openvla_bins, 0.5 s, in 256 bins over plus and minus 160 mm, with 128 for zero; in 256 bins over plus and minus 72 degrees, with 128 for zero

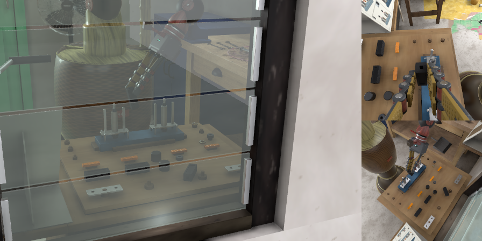R -129 -96 1414, -56 82 4, -40 -31 86, 20. Base. Camera 596, 2 -94 -34

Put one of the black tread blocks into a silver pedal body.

114 124 142 121 122 144 0 128 128 128
